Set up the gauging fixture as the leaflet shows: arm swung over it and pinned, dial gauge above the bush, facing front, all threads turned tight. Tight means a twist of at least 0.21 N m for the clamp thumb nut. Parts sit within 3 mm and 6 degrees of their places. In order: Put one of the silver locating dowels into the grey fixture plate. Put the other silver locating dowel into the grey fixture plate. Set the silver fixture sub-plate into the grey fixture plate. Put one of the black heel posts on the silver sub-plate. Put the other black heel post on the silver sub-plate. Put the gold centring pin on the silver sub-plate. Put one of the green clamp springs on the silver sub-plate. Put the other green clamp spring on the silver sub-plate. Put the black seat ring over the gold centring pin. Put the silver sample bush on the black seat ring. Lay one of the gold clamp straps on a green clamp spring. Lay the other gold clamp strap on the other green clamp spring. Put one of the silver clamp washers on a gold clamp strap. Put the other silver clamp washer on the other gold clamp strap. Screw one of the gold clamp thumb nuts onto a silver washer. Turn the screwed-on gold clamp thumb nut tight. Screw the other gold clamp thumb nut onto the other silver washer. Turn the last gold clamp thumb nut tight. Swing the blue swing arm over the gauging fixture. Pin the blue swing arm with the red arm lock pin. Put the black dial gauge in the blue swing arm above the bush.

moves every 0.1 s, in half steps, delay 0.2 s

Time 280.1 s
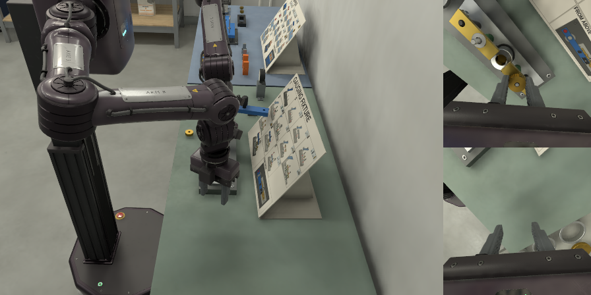C540 R502685413500600500586500448050e439595383 L506703480500600500548500412028e494594543

L497500503500616500500e498506494
L497500503500616500500e496506495
L495500504500616500500e499506493
L495500504500614500500e498504494
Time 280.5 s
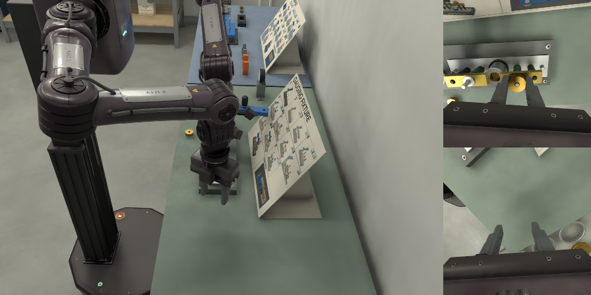C540 R502685413500600500586500448050e439596383 L506703480500600500462500407028e494595543

L495500504500616500500e499506493
L495500504500616500500e497506497
L495500504500616500500e497506497
L495500504500616500500e499508496
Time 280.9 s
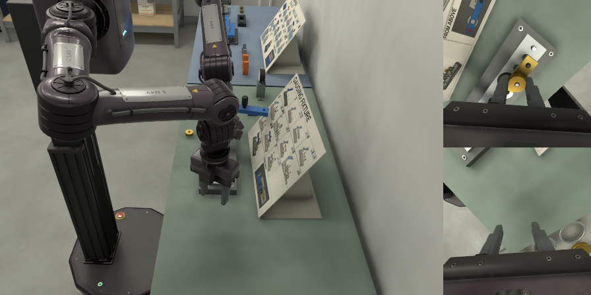C540 R502685413500600500586500448050e439596383 L506703480500600501405500470028e494595543

L495500504500616500500e498502494
L495500504500616500500e498498491
L497500503500616500500e498500491
L497500503500608500510
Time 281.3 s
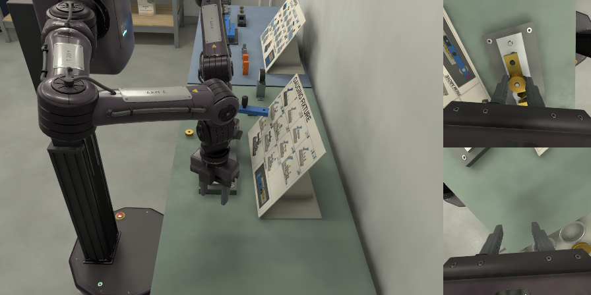C540 R502685413500600500586500448050e439596383 L506703480500600500416500555028e494594542

L497500503500568500500
hold
hold
L500498503500492500500
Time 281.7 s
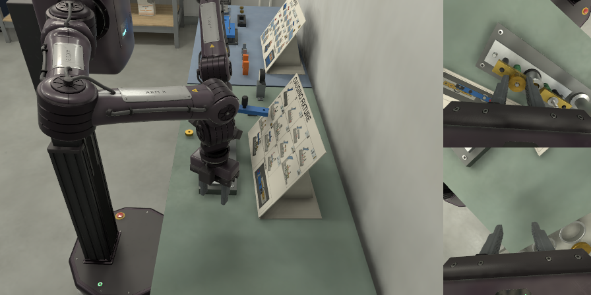C540 R502685413500600500586500448050e439596383 L506703480500600500455500589038e493592541

L498498504500452500500
L497498503500408500500
L498498501500390500500
L500498503500388500500
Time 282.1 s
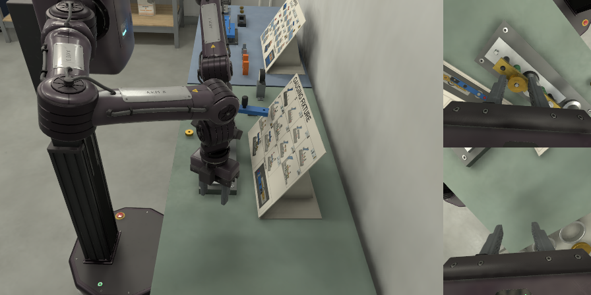C540 R502685414500600500586500448050e439596383 L506703480500600501427500568038e494595543

L497498503500388500500
L498498504500388500500
L497500503502388499500
L497500503502388499500
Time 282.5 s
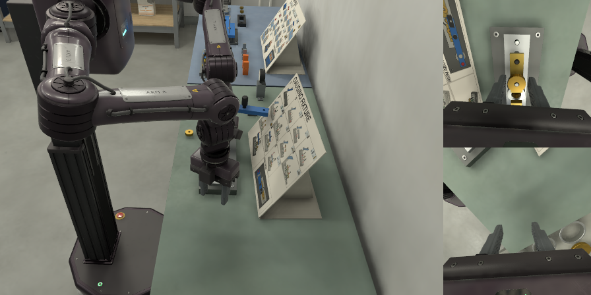C540 R502685413500600500586500448050e439596383 L506703480499600500401499489038e494603546

L498498501499388498500
L498498501499388498500
L497498503500388500500e496514498
L498500504500388500500e498504494
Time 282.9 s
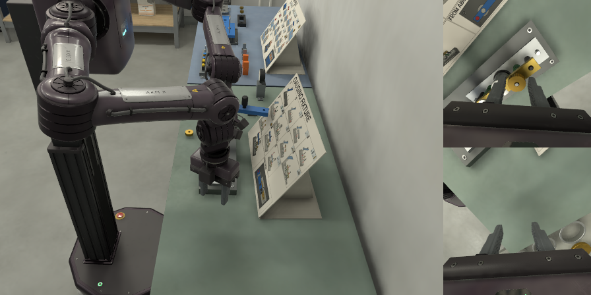C540 R502685413500600500586500448050e439596383 L506703480500600500444500417038e493611549

L498498501500388500500e498502494
L497498503500386500500e499498493
L497498503500386500500e499502496
L497498503500388500500e499502496
